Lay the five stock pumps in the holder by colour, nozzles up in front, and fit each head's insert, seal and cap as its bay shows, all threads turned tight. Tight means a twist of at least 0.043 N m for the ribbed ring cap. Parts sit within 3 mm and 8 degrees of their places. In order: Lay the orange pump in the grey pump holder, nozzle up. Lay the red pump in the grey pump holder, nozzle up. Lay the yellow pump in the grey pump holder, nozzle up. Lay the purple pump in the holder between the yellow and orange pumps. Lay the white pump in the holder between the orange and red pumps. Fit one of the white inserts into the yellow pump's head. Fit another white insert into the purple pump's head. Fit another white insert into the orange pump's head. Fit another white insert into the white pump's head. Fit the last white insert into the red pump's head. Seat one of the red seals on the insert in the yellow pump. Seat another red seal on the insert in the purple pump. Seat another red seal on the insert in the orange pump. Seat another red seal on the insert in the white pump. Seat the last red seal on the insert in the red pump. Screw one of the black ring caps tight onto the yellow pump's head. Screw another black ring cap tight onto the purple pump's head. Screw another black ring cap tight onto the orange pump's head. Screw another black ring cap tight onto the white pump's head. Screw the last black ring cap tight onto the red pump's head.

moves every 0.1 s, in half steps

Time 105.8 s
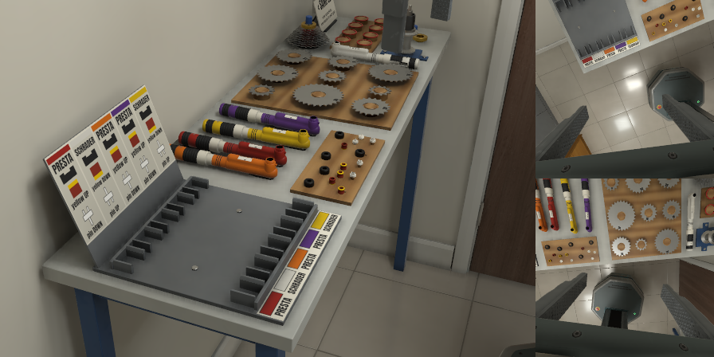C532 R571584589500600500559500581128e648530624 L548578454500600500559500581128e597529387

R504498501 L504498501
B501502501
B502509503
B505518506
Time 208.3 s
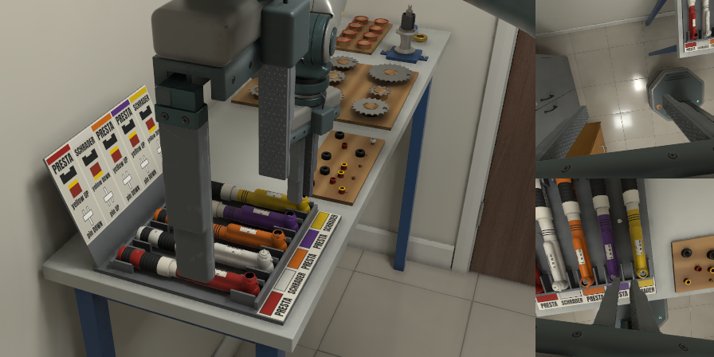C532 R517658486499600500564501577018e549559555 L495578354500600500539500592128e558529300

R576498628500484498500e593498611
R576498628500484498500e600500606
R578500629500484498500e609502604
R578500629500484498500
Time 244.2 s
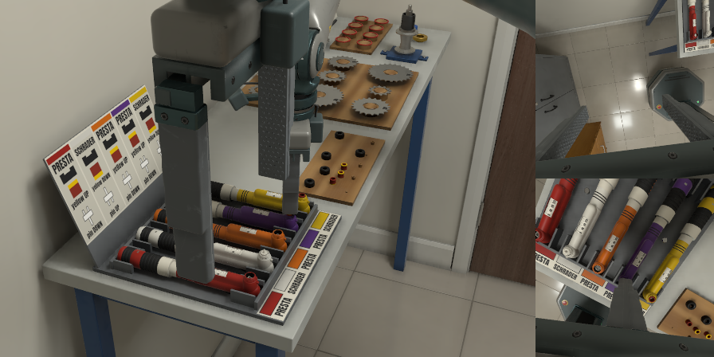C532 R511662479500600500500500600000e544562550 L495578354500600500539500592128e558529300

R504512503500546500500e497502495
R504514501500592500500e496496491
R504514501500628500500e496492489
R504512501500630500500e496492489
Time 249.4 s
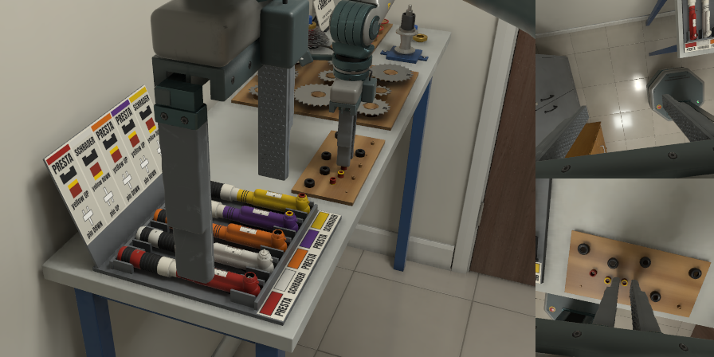C532 R539670532500600500530500595019e588566591 L495578354500600500539500592128e558529300

R502516500
hold
R502504500
hold
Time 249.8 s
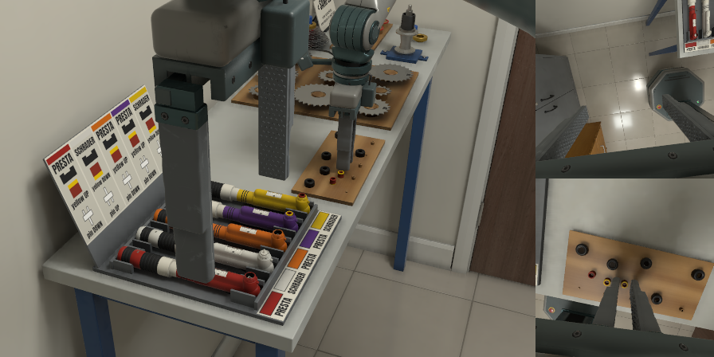C532 R539672532500600500530500595019e587567591 L495578354500600500539500592128e558529300

R502500500500500502481
hold
hold
hold
R502496500
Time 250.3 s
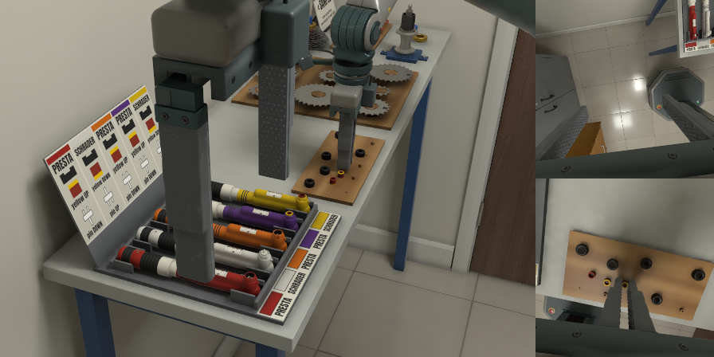C532 R539672532500600500530500595010e587567591 L495578354500600500539500592128e558529300

R502486500
R502470500
R500446498
R498426491
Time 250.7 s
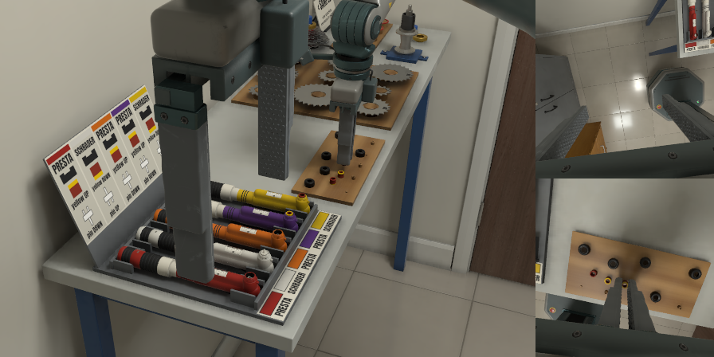C532 R539668532499600500530500595010e588565591 L495578354500600500539500592128e558529300

R487410471e490444480
R476408445500502498500e460440462
R461424415e427444444
R449448395500504500500e405456429
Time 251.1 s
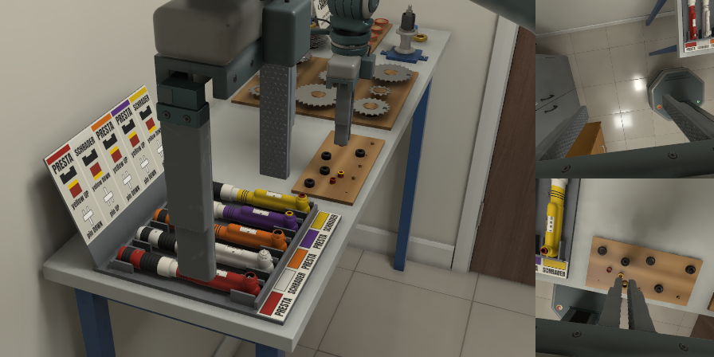C532 R536655525500600500531500595010e585556587 L496578354500600500539500592128e558529300

R443472381500504500500e390470416
R440488377e387482409
R441496373498504500500e388492404
R439498372498506502500e393496398
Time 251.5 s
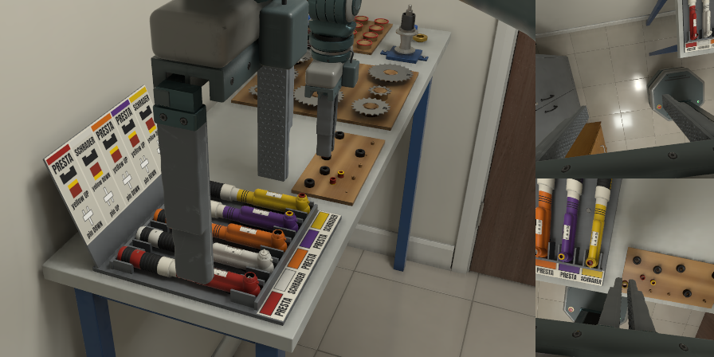C532 R526652506501600501533499594010e567552573 L495578354500600500539500592128e558529300

R439498372498506502500e401500398
R438498374498506502500e408504395
R442500377e414508392
R443500381500504502500
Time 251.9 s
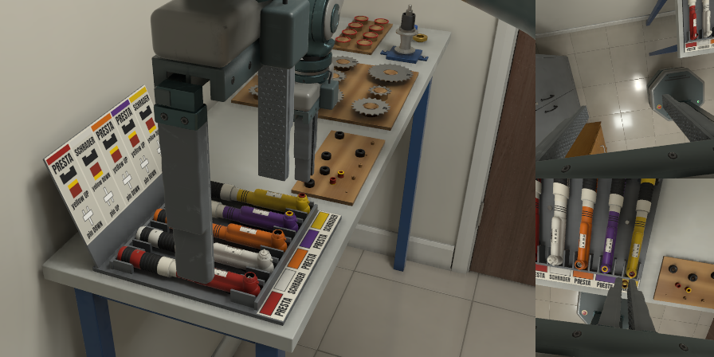C532 R516651486501600500536500593010e552552556 L495578354500600500539500592128e558529300

R449504395500504502500
R456508408
R468516431
R477524451498502502500
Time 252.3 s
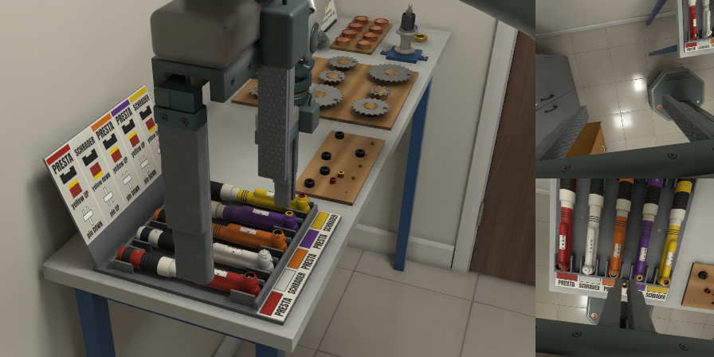C532 R508653471501600500537499593010e542554542 L495578354500600500539500592128e558529300

R487520471
hold
hold
hold
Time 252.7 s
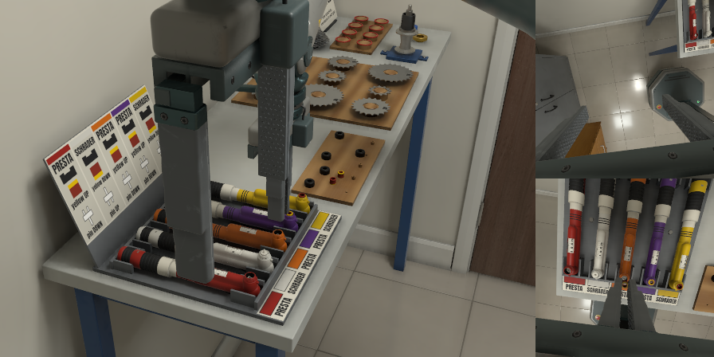C532 R506656467500600499538501592010e540556539 L495578354500600500539500592128e558529300

hold
R502510498
R502522498
R502530498
R502530500500502500500
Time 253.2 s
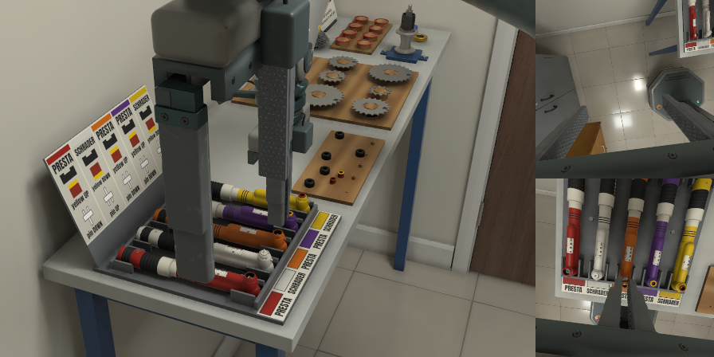C532 R506658466500600500538500592010e539558538 L495578354500600500539500592128e558529300

R502522500500516500500e494508491
R504514501500532500500
R504506501500544500500
R504504501500550500500
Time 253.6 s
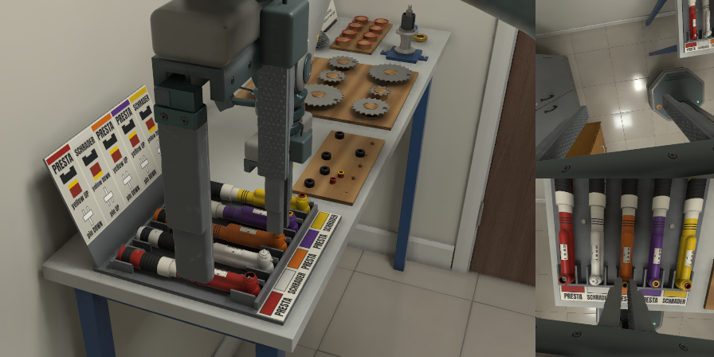C532 R506661466500600500550500587010e538559537 L495578354500600500539500592128e558529300

R502504502500552500500
R502504502500550500500
R502504502500536502500
hold
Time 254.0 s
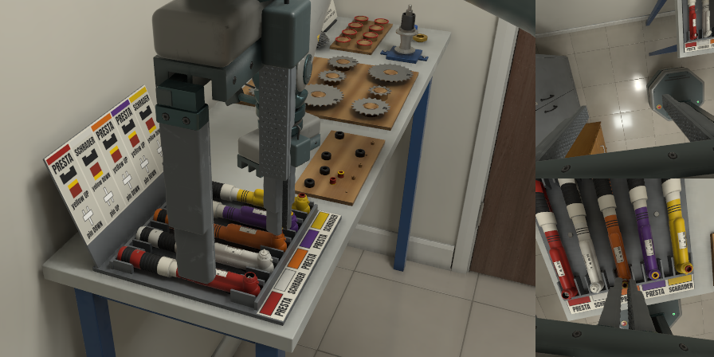C532 R506662466500600499571500571010e538558537 L495578354500600500539500592128e558529300

hold
R502504502502504500500
hold
hold
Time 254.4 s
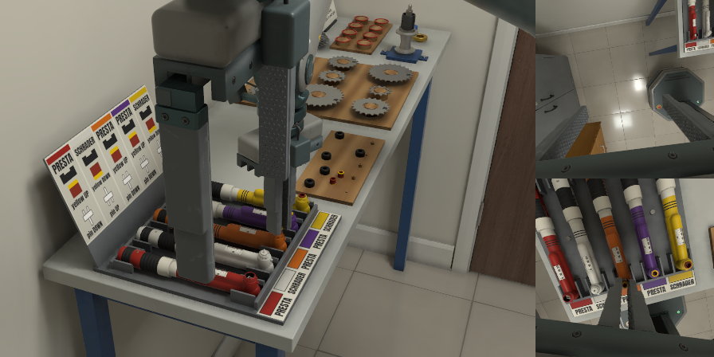C532 R506662466500600500574500568010e538558537 L495578354500600500539500592128e558529300

R502504502500500500500
hold
R499500504
R499496504500496500500
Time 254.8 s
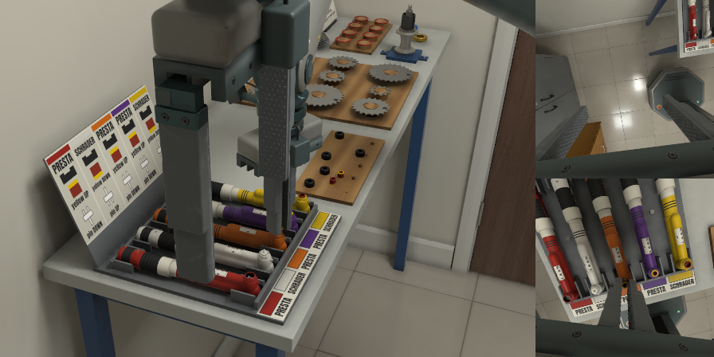C532 R506662466500600499574500568010e538558537 L495578354500600500539500592128e558529300

R499496504500482500500
R500498502500468500500
R502500500500456500500
R504500501500450500500e498506500
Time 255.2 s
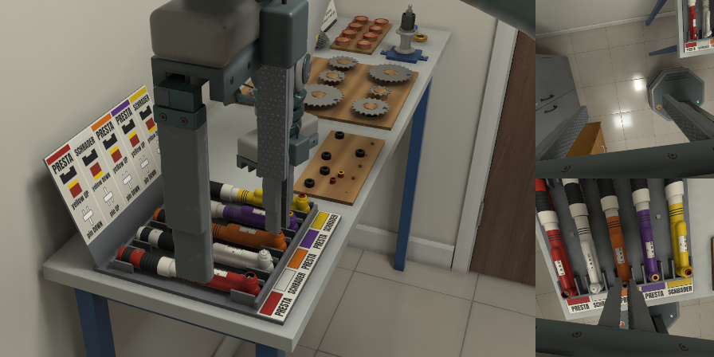C532 R506662467500600500564500577010e538559537 L495578354500600500539500592128e558529300

R504502501500448502500
R504504501500450502500
R502502500500462500500
hold
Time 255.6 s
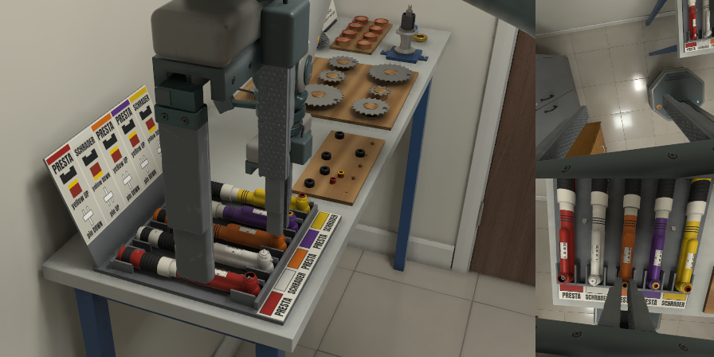C532 R506662467500600500542501591010e538559538 L495578354500600500539500592128e558529300

hold
hold
hold
hold
R504504503500518502500
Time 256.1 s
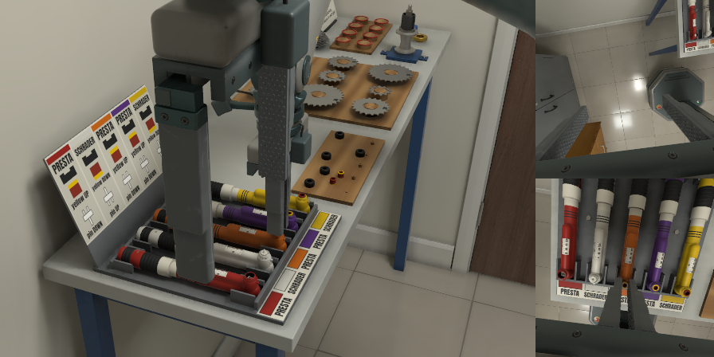C532 R506662467500600500538500593010e538560538 L495578354500600500539500592128e558529300

R504506503500534502500
R504510503500546500500
R504510501500552500500
R502512500500554500500
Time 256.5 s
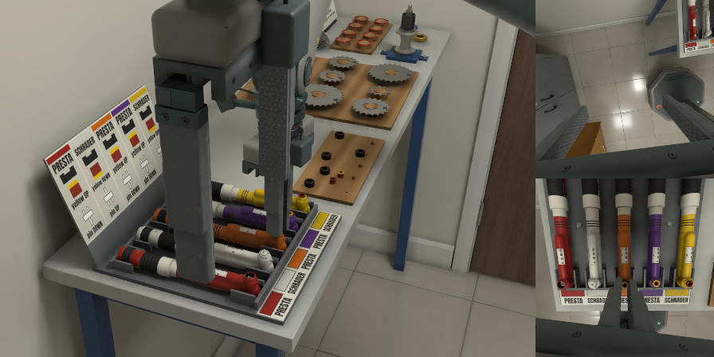C532 R506663467500600500555500583010e538560537 L495578354500600500539500592128e558529300

R502512500500544500500
R502512500500492500500
R504512501500432500500e496518501
R504510501500382500500e495524503
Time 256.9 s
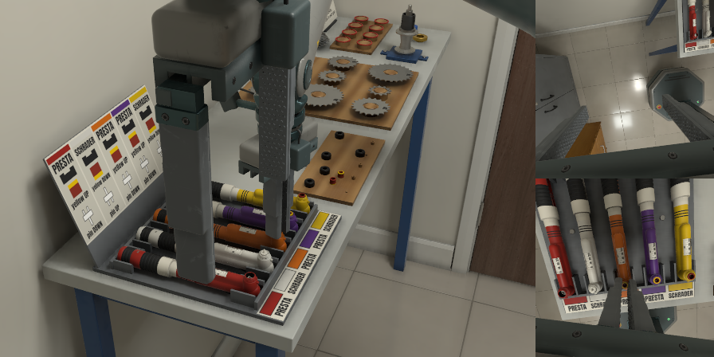C532 R506664467500600500558500581010e538560537 L495578354500600500539500592128e558529300

R504512501500358500500e495528505
R502512500500350500500e496532509
R502514502500354500500e496534509
R502514502500392500500e495528503
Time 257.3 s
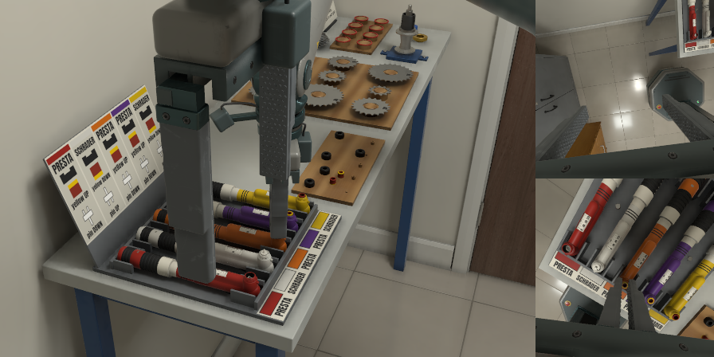C532 R506664467500600500485500599010e538563538 L496578354500600500539500592128e558529300

R502514500500436500500
hold
hold
hold
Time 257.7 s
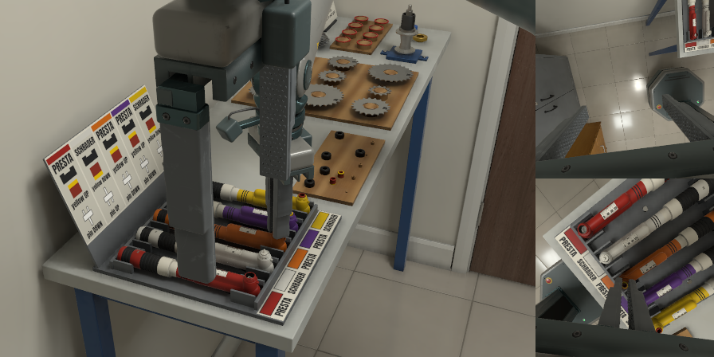C532 R506664467500600500459500591010e538564539 L496578354500600500539500592128e558529300

hold
R502506500
R502500500
R502498500
R502498500498500502510
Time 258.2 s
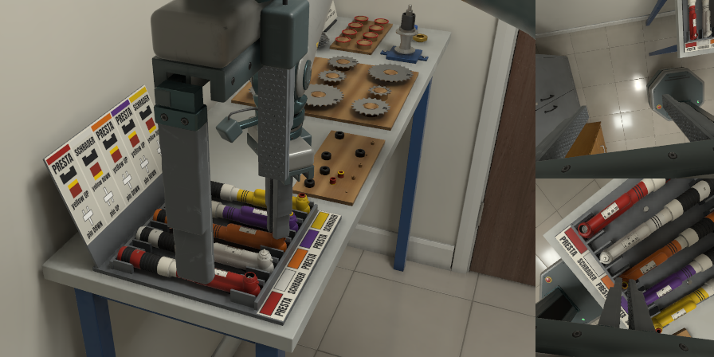C532 R506664467500600500458500591010e538564539 L495578354500600500539500592128e558529300

R502498500498500502508
R504496501
R504484503500500500500
R503474505
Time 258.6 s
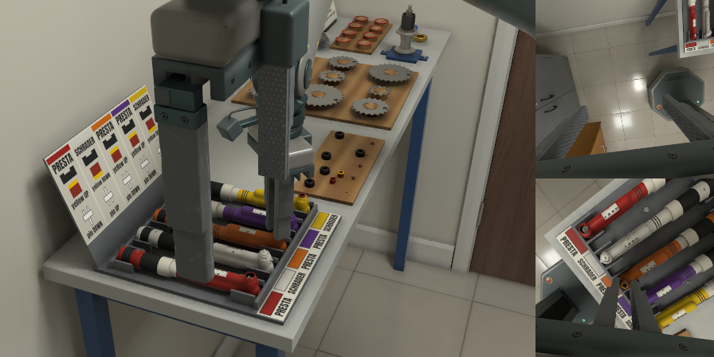C532 R506663467500600500458500591018e538564539 L495578354500600500539500592128e558529300

R508470512500502500500
R512474523
R520480532500504500500
R524488545500506500500
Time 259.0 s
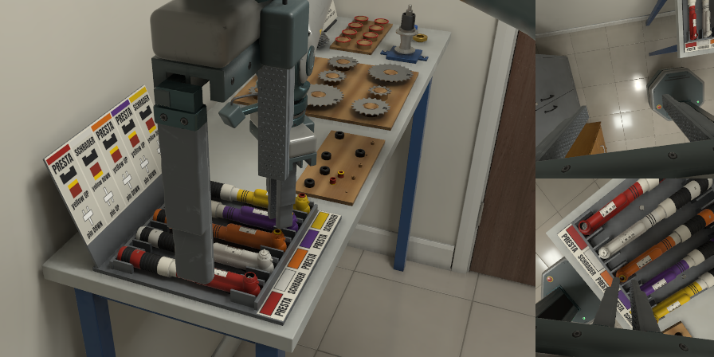C532 R507659469500600500459500591018e540561542 L495578354500600500539500592128e558529300

R535492564500508500500
R545496588500510500500e547486574
R557496606500512500500
R563498620500514500500
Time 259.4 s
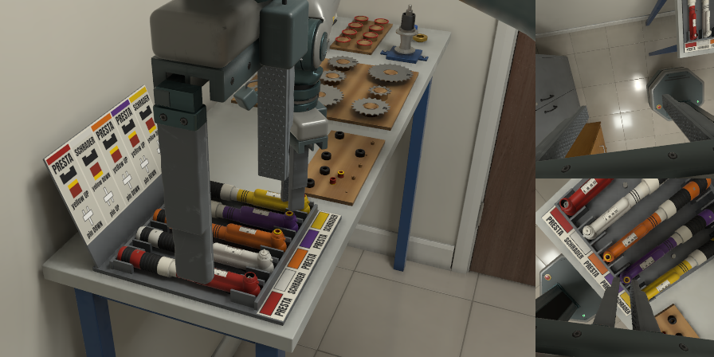C532 R513658481500600500464500593018e547559553 L495578354500600500539500592128e558529300

R568498625500514500500
R568500627500514498500e591496603
R568500625500514498500e596496597
R565502620500514498500
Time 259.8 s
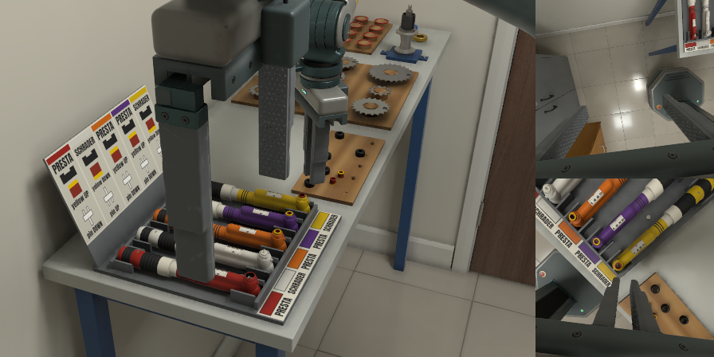C532 R523658501499600499471501596018e561558570 L495578354500600500539500592128e558529300

R561512609502512500500
R551522595502510500500
R538536568502508500500
R522544543
